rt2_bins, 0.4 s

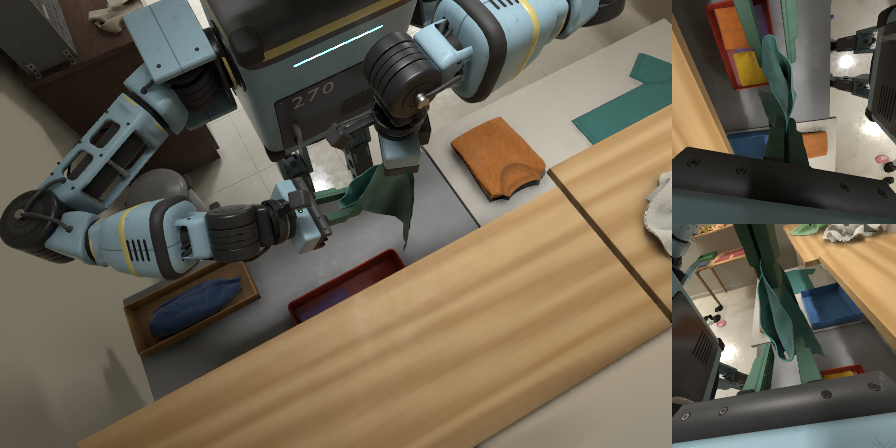R 341 -106 404, 1 90 -44, 100 -1 0, 28. L 343 -25 458, 1 2 -100, -92 38 0, 3. Base. Camera 610 -234 1045, -35 13 -93, 47 88 -6

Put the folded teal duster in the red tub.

0 128 128 128 128 128 128 218 128 128 128 128 128 128 247 128 128 128
